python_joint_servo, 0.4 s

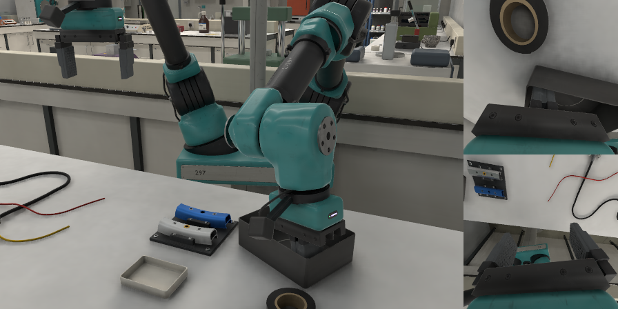R joints -13 22 90 -20 74 20, 599 -260 265, 0 0 -100, 0 -100 0, 94. L joints -16 59 65 -31 61 -15, 797 105 27, 9 10 -99, -71 -69 -14, 0. Camera 1309 44 380, -93 -9 -35, -9 100 0
right.servo_j([-0.236, 0.380, 1.577, -0.355, 1.286, 0.353])
right.gripper.move(0.094)
left.servo_j([-0.277, 1.037, 1.139, -0.535, 1.064, -0.256])
left.gripper.move(0.000)

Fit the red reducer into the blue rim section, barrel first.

left.servo_j([-0.278, 1.039, 1.149, -0.539, 1.055, -0.248])
